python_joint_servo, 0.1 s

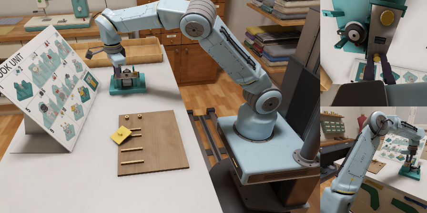R joints -4 37 -36 73 -5 91 101, 613 -165 87, 0 0 -100, -34 94 0, 15. Torso joints 327. Camera 533 727 542, -8 -81 -59, -99 12 -3
arm.servo_j([-0.064, 0.651, -0.634, 1.280, -0.093, 1.586, 1.762])
arm.gripper.move(0.015)
torso.move(0.327)

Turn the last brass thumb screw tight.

arm.servo_j([-0.134, 0.676, -0.772, 1.301, -0.015, 1.607, 2.158])
arm.gripper.move(0.009)
